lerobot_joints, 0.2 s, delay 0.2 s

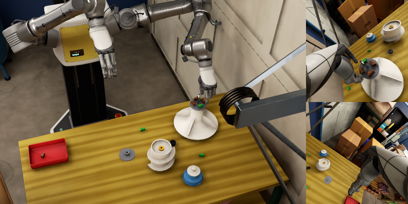R joints 118 39 -58 67 -100 102 -127, 614 12 527, 0 0 -100, 100 0 0, 104, tips 9 -10 133, 25 112 135, 7 113 135, -11 113 131. L joints 46 99 -49 123 71 -52 47, 584 458 190, 0 0 -100, -100 4 0, 29, tips 13 -19 134, 16 -82 135, 7 -47 80, -11 -44 71. Torso joints 630. Base. Camera 1824 -237 1544, -67 24 -70, 33 95 1
{"right_j1.pos": 117.7, "right_j2.pos": 38.6, "right_j3.pos": -57.9, "right_j4.pos": 67.3, "right_j5.pos": -100.4, "right_j6.pos": 102.4, "right_j7.pos": -127.3, "right_grip.pos": 100, "right_thumb_x.pos": 8.8, "right_thumb_y.pos": -10.0, "right_thumb_z.pos": 133.1, "right_index_x.pos": 24.9, "right_index_y.pos": 112.2, "right_index_z.pos": 134.9, "right_middle_x.pos": 6.5, "right_middle_y.pos": 112.7, "right_middle_z.pos": 135.3, "right_ring_x.pos": -11.4, "right_ring_y.pos": 113.1, "right_ring_z.pos": 131.3, "left_j1.pos": 46.0, "left_j2.pos": 99.2, "left_j3.pos": -48.6, "left_j4.pos": 122.8, "left_j5.pos": 71.1, "left_j6.pos": -51.8, "left_j7.pos": 46.5, "left_grip.pos": 28, "left_thumb_x.pos": 13.5, "left_thumb_y.pos": -19.5, "left_thumb_z.pos": 134.1, "left_index_x.pos": 16.3, "left_index_y.pos": -82.1, "left_index_z.pos": 135.3, "left_middle_x.pos": 7.0, "left_middle_y.pos": -47.5, "left_middle_z.pos": 79.7, "left_ring_x.pos": -10.7, "left_ring_y.pos": -43.6, "left_ring_z.pos": 71.2, "t1.pos": 630.2, "forward.pos": 0.0, "left.pos": 0.0, "turn_left.pos": 0.0}

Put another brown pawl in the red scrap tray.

{"right_j1.pos": 117.7, "right_j2.pos": 38.6, "right_j3.pos": -57.9, "right_j4.pos": 67.3, "right_j5.pos": -100.5, "right_j6.pos": 102.4, "right_j7.pos": -127.3, "right_grip.pos": 100, "right_thumb_x.pos": 8.8, "right_thumb_y.pos": -9.9, "right_thumb_z.pos": 133.1, "right_index_x.pos": 24.9, "right_index_y.pos": 112.2, "right_index_z.pos": 134.9, "right_middle_x.pos": 6.5, "right_middle_y.pos": 112.7, "right_middle_z.pos": 135.4, "right_ring_x.pos": -11.4, "right_ring_y.pos": 113.1, "right_ring_z.pos": 131.4, "left_j1.pos": 45.2, "left_j2.pos": 98.9, "left_j3.pos": -49.0, "left_j4.pos": 123.2, "left_j5.pos": 69.9, "left_j6.pos": -51.8, "left_j7.pos": 47.7, "left_grip.pos": 21, "left_thumb_x.pos": 14.5, "left_thumb_y.pos": -24.5, "left_thumb_z.pos": 134.1, "left_index_x.pos": 16.3, "left_index_y.pos": -77.1, "left_index_z.pos": 135.3, "left_middle_x.pos": 7.0, "left_middle_y.pos": -47.4, "left_middle_z.pos": 79.2, "left_ring_x.pos": -10.8, "left_ring_y.pos": -43.6, "left_ring_z.pos": 71.3, "t1.pos": 630.2, "forward.pos": 0.1, "left.pos": 0.1, "turn_left.pos": 0.0}
